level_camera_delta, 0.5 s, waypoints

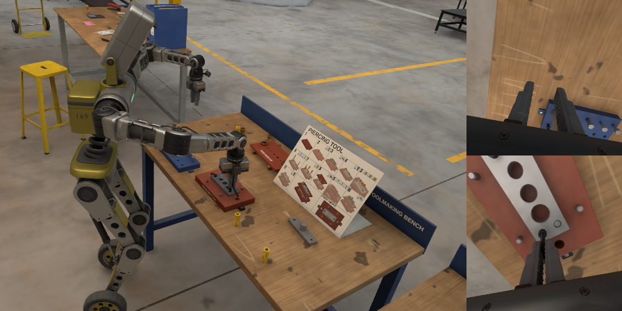R 92 947 1346, 0 100 0, 96 0 29, 5. L -110 841 1898, 0 100 0, 57 0 -82, 30. Base. Camera 1032, 5 51 86, 99 -10 0

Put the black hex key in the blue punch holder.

R497483503501496500495 B500500500
